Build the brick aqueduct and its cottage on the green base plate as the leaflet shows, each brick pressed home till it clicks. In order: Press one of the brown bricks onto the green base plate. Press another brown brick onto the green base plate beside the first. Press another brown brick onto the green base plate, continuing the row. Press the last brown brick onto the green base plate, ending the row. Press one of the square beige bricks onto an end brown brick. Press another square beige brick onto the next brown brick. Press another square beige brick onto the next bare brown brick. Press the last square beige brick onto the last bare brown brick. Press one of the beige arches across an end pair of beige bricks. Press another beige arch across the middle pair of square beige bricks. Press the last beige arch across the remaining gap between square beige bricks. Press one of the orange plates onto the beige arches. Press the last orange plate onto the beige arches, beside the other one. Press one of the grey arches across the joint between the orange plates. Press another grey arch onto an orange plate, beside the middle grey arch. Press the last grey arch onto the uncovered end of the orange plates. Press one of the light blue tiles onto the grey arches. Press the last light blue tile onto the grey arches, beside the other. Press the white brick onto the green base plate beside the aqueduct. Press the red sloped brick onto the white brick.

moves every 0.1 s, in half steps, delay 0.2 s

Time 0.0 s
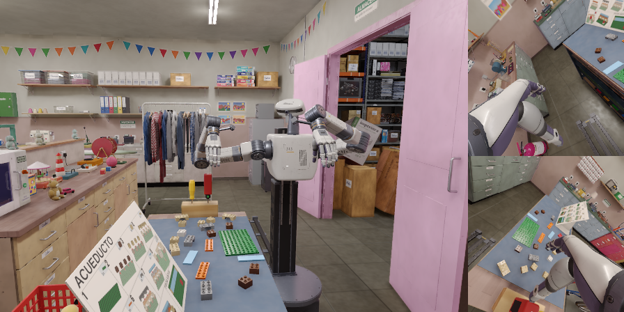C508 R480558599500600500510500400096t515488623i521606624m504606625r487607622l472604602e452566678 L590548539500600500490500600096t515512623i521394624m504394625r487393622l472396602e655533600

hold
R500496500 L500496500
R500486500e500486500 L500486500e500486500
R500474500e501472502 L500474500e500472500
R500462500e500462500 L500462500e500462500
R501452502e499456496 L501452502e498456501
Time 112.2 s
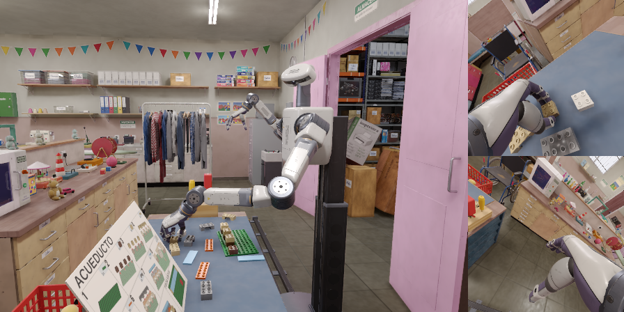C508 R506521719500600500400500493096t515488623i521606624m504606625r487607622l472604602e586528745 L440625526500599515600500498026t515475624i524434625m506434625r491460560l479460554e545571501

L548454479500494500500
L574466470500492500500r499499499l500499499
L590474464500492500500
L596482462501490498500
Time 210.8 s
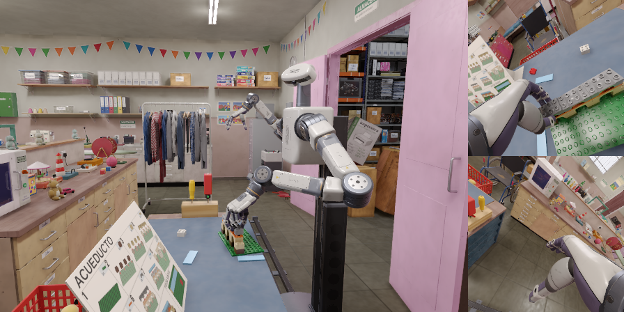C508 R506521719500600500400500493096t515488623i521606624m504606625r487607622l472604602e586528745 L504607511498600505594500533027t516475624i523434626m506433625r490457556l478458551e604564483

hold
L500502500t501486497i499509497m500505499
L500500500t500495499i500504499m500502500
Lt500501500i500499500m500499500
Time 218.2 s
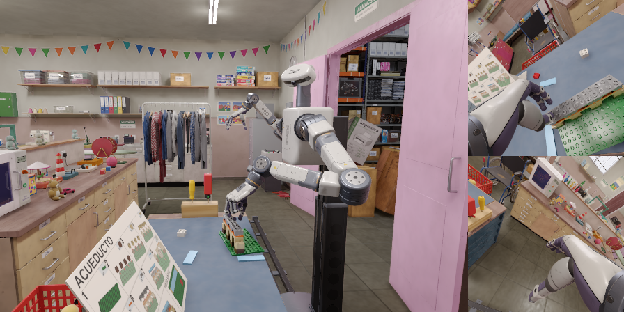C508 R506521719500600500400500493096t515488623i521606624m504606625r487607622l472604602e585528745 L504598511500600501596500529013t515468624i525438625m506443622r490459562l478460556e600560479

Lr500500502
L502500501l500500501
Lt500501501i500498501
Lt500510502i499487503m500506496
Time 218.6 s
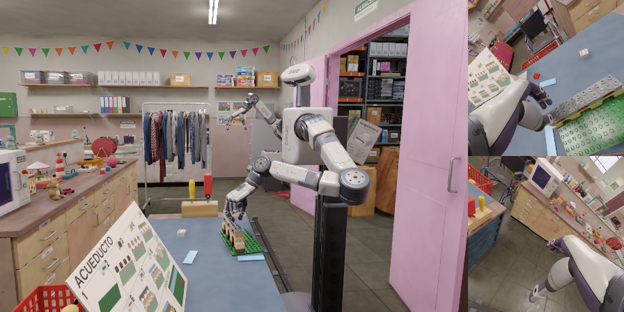C508 R506521719500600500400500493096t515488623i521606624m504606625r487607622l472604602e586528745 L503598511500600501596500529015t515468624i524438625m506439625r490459565l479461559e600560479

Lt500525502i497472502m499518476
Lt501535500i494464499m500519459
Lt501532498i495470496m500509460
Lt500521496i494483496m501501478
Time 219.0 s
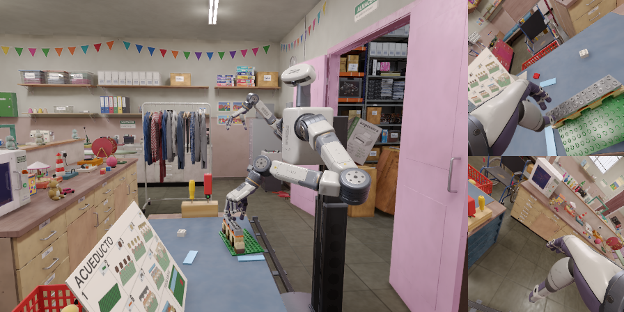C508 R506521719500600500400500493096t515488623i521606624m504606625r487607622l472604602e586528745 L504597511500600500596500529028t515478626i523424628m506447617r490460566l479461559e600559479

Lm501500492
Lm501500495
Lm500499496
Lt500492501i500504501
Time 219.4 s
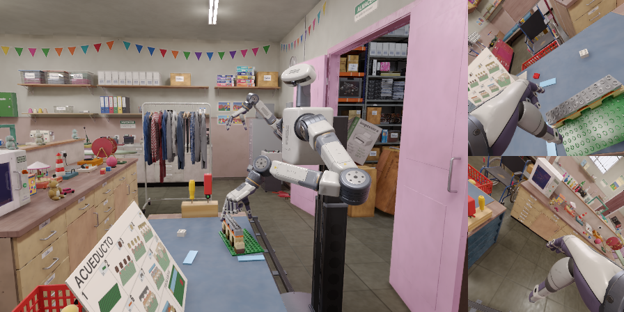C508 R506521719500600500400500493096t515488623i521606624m504606625r487607622l472604602e586528745 L504598511500600500596500529069t515510623i516396624m506457578r490460566l479461559e601560479

L503504495500492500500t500484500i500512501
L507508490500484500500t500483497i500512501
L512512486501476498500t500486491i500508499
L515514481501468498500t501487484i500509490
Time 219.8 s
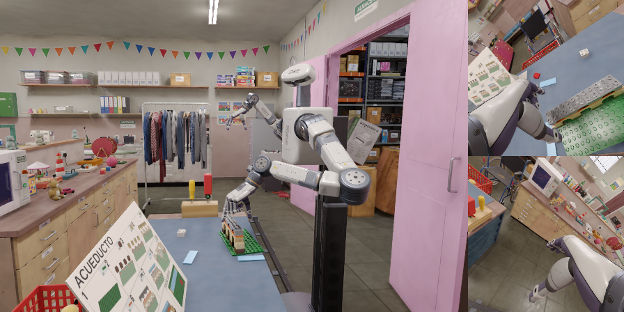C508 R506521719500600500400500493096t515488623i521606624m504606625r487607622l472604602e586528745 L504598511500600500595500531060t515504624i515402626m506456574r490460566l479461559e601560479

L516516480498464499500t501490486i500511484
L516518480498464499500t501490491i501510484
L516518480500464500500t499497497i501509491
L517518478500464500500t500497499i501503496
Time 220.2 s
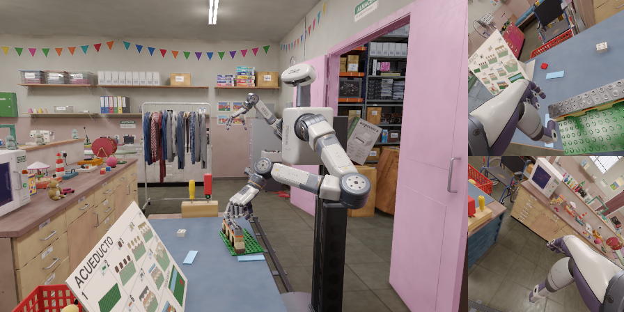C508 R506521719500600500400500493096t515488623i521606624m504606625r487607622l472604602e586528745 L507601507500600501586499551033t517485610i515418617m506456574r490460566l479461559e603565483

L517516478500464500500i500503499
L516518480501464498500i500502499
L516518480499464497500t500499500i500502500
L516518480498464499500t500498500i500503500m500500499e495520521
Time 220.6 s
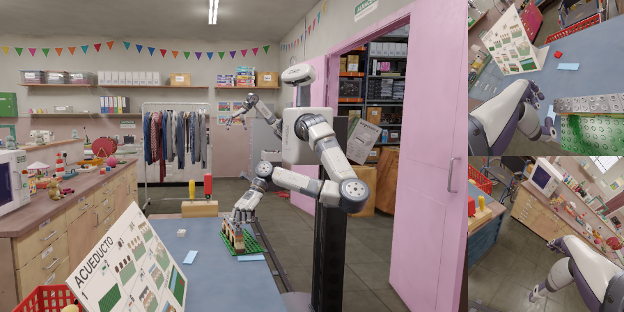C508 R506521719500600500400500493096t515488623i521606624m504606625r487607622l472604602e586528745 L510604503500600501570499572025t516480606i516425607m506456574r490460566l479461559e604571489

L514518480500464500500t500499500i500500501m501500500e495518521
L515522481500464500500t500499500i500503500m500500499
L515522481500464500500t500501500i500499500m500500501
L515522481501464498500
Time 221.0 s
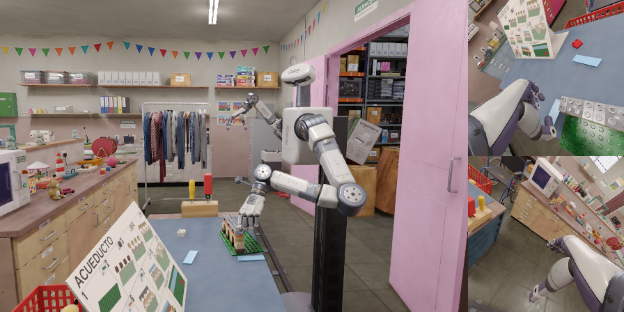C508 R506521719500600500400500493096t515488623i521606624m504606625r487607622l472604602e586528745 L514608498500600502548498588022t516479606i517428608m506456574r490460566l479461559e604576493

L512524482499464497500
L511524483498464499500
L511526488500464500500m500500499
L510526490500464500500e484520523
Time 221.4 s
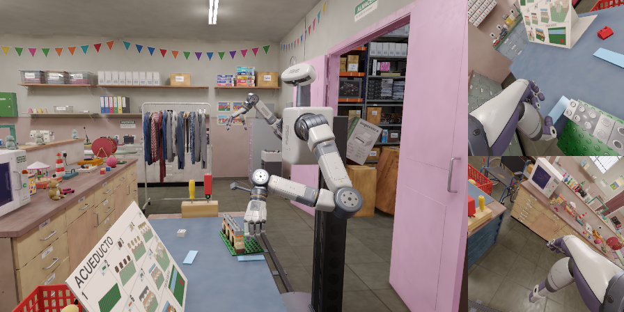C508 R506521719500600500400500493096t515488623i521606624m504606625r487607622l472604602e586528745 L517613494500600502523498597023t516479606i517427608m506456575r490460566l479461559e602581499

L506524492500470500500
L503522495501476498500
L501522498501484498500
L500524500498492499500
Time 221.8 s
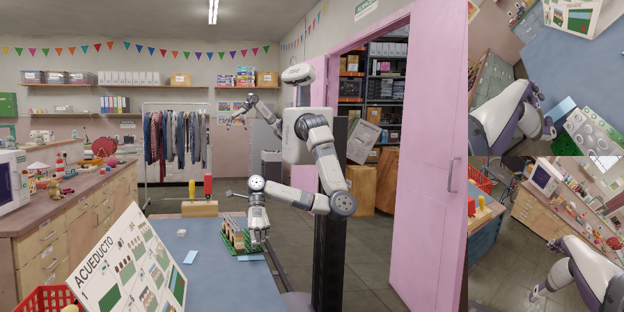C508 R506521719500600500400500493096t515488623i521606624m504606625r487607622l472604602e586528745 L519618492500600502498498600023t516479606i517427608m506456574r490460566l479461559e600585505

L500518500
L500506500500500500500
hold
hold
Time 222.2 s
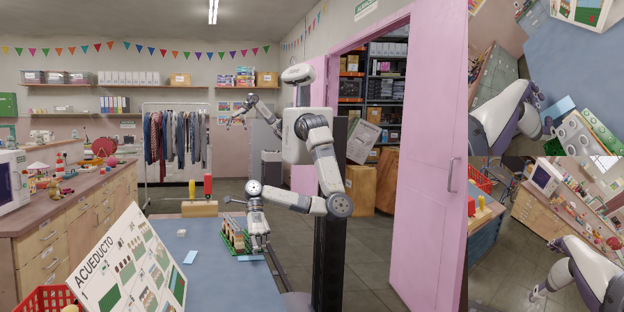C508 R506521719500600500400500493096t515488623i521606624m504606625r487607622l472604602e586528745 L519623492500600502490498599023t516479606i517427608m506456574r490460566l479461559e598587507

L503514499
L504526501
L503534502
L502534501
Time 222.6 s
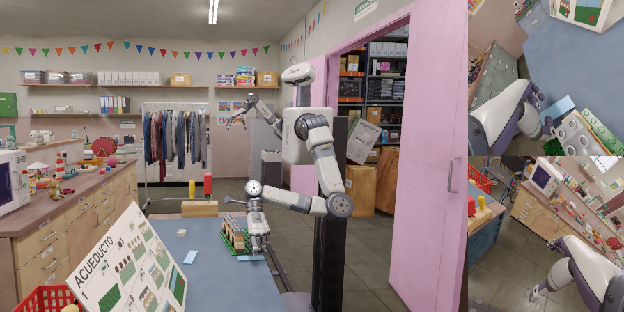C508 R506521719500600500400500493096t515488623i521606624m504606625r487607622l472604602e586528745 L519624492500600502490498599023t516479606i517427608m506456574r490460566l479461559e599587508

L502528501501500503500
L502520501
L500512500
hold
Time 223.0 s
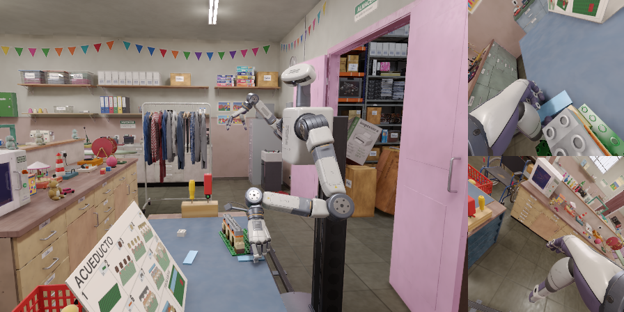C508 R506521719500600500400500493096t515488623i521606624m504606625r487607622l472604602e586528745 L520631492500600503490497599023t516479606i517427608m506456574r490460566l479461559e600588510

hold
Lt501495500i501505500
hold
Li500505500
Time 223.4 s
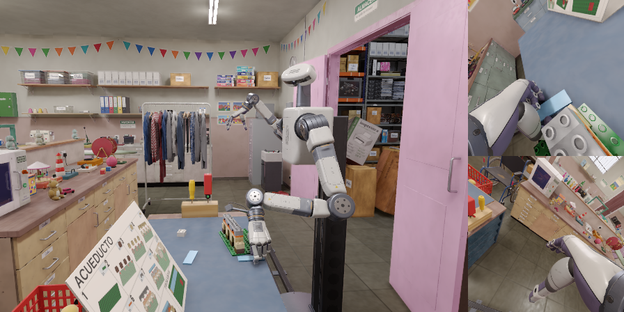C508 R506521720500600500400500493096t515488623i521606624m504606625r487607622l472604602e586528745 L520631492499600503490497599023t516480606i517427608m506456574r490460566l479461559e601588510

Li500505500
Lt501496500i500505500
Lt501501500i501505500
Lt500499499i500501499
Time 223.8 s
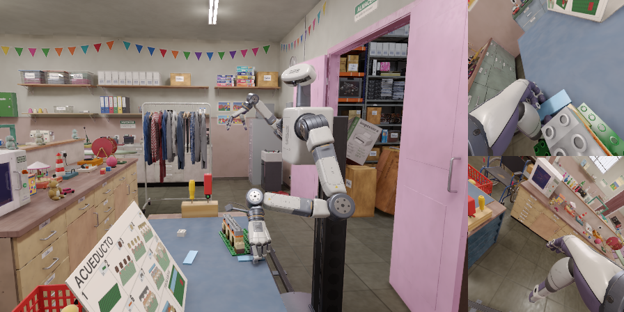C508 R506521720500600500400500493096t515488623i521606624m504606625r487607622l472604602e586528745 L520631492499600504490496599017t516477606i517433608m506457574r490460566l479461559e601588510

Lt501497499i501503498m500500498r500500498l500500498
Lt501496499m500500497r500500497
Lt501495499i501505498m500500497l501500497
Lt501495499i501507498m500500497r500500497
Lt501494498i501508497m500500497r500500497l501499497
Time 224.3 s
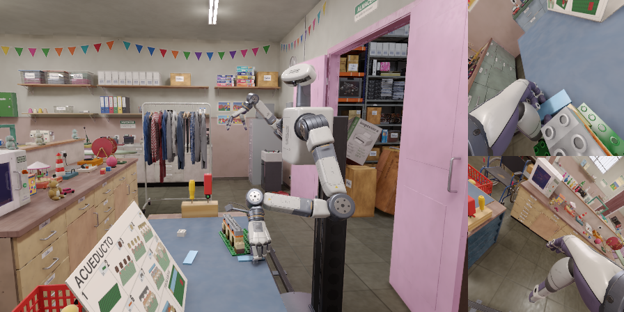C508 R506521720500600500400500493096t515488623i521606624m504606625r487607622l472604602e586528745 L520631492499600503490497599016t516476606i518434608m506456572r490460564l479461558e601588510

Lm500500497
Lm500500497r500500497l500500498
Lm500500497l500500498
L499498497m500500497r500499497l500500498
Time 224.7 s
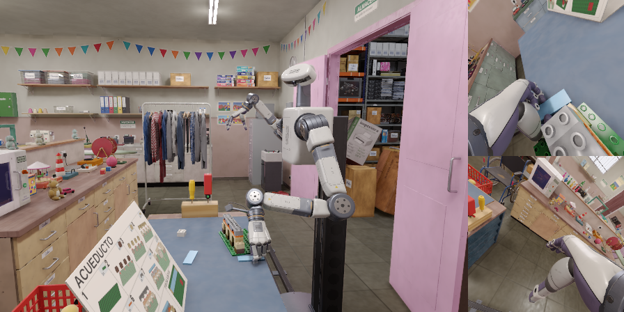C508 R506521720500600500400500493096t515488623i521606624m504606625r487607622l472604602e586528745 L520631492499600503490497599016t517475607i518433608m506456568r490460561l479460555e601588510

L499482497498502499500
L498466499500510500500m500499498l500499498e502488479
L500456500500520500500m500499498r499499498e513478467
L500452500502530501500
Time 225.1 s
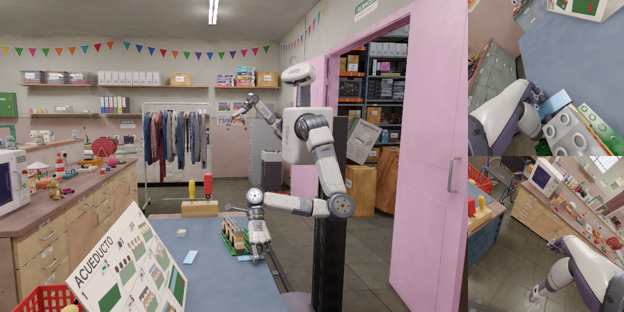C508 R506521719500600500400500493096t515488623i521606624m504606625r487607622l472604602e586528745 L520630492499600503491497600016t517475607i518433608m506456565r491459558l479460553e601588510

L500448500503536502500
L500446500503538502500r500498499l500499500
L497446501503538502500
L496448502503538502500
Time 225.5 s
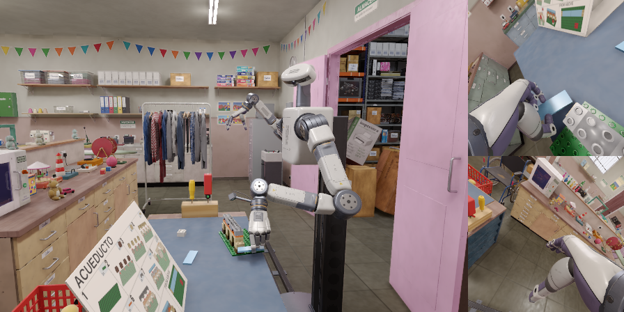C508 R506521719500600500400500493096t515488623i521606624m504606625r487607622l472604602e586528745 L519620492499600504511496599016t517475607i517433608m506455563r490458556l479459551e605582502

L495448507502538501500
L493450510502538501500e512462462
L488452514503538502500e508462464
L482456519503538502500
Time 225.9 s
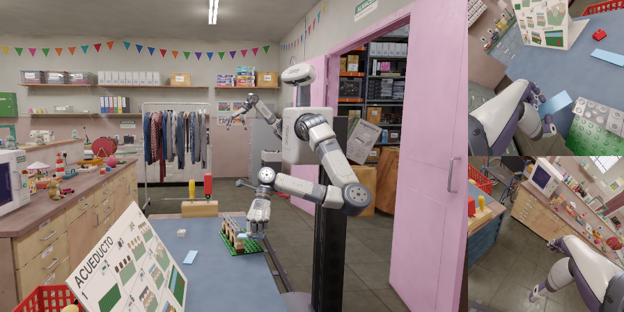C508 R506521719500600500400500493096t515488623i521606624m504606625r487607622l472604602e586528745 L519608493499600506538495592016t518475607i517433608m506455563r490457556l478458551e609575495

L477460523503538502500
L472470530503538502500
L469480535503538502500
L467488541503538502500
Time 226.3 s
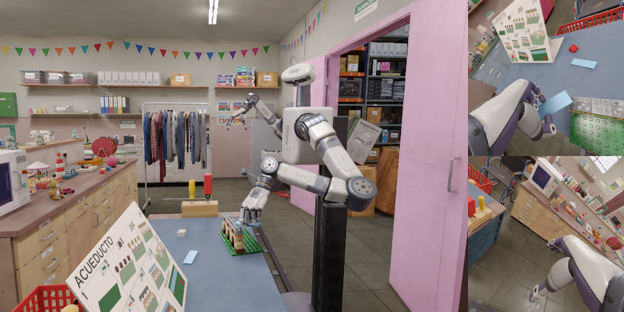C508 R506521719500600500400500493096t515488623i521606624m504606625r487607622l472604602e586528745 L515599497500600508562494578016t518475607i517433608m506455563r490457556l478458551e609568488

L466496540503538502500
L466504540503538502500
L468512536503538502500
L474520531503534502500
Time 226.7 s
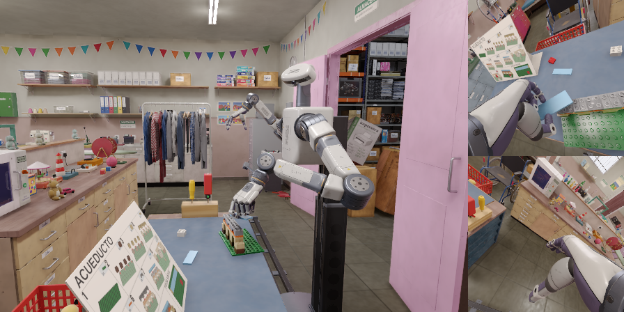C508 R506521719500600500400500493096t515488623i521606624m504606625r487607622l472604602e586528745 L509596505501600510582493557016t518475607i517433608m506455563r490457556l478458551e604565484

L484528520503530502500t499495497
L493532510503522502500
L498532503502512501500
L500524500
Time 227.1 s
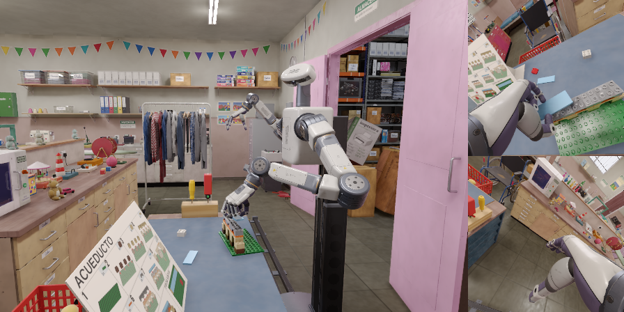C508 R506521719500600500400500493096t515488623i521606624m504606625r487607622l472604602e586528745 L503600511503599511594494534016t517475607i517433608m506455563r490457556l478458551e601564482

L500514500
L500506500
hold
hold
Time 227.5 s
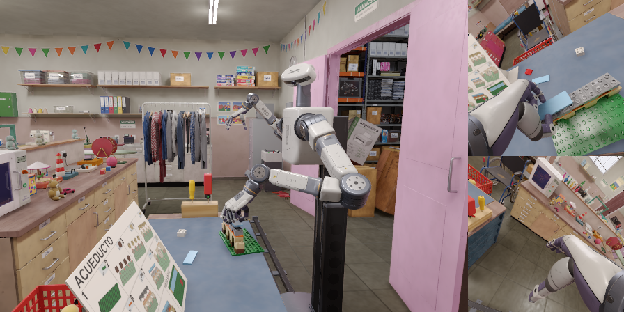C508 R506521719500600500400500493096t515488623i521606624m504606625r487607622l472604602e586528745 L503605512503599512596494529016t517475607i517433608m506455563r490457556l478458551e602565483

L500500500
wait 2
L502506501505502503500
L502510504510504507500
L503510502508504506500
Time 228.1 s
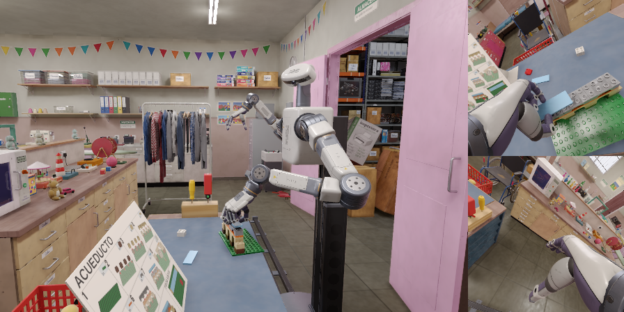C508 R506521719500600500400500493096t515488623i521606624m504606625r487607622l472604602e586528745 L503605512503599512595494529016t517475607i517433608m506455563r490457556l478458551e602565483

L502506501
L500506500
L500506500
L500508500
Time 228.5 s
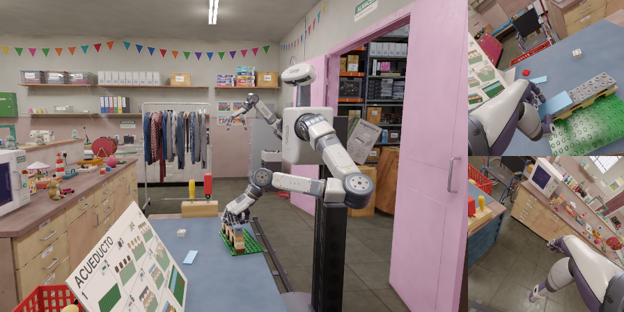C508 R506521719500600500400500493096t515488623i521606624m504606625r487607622l472604602e586528745 L503607512500599517596496527016t517475607i517433608m506455563r490457556l478458551e606565484

L500512500
hold
L500510500501500498500
L500510500
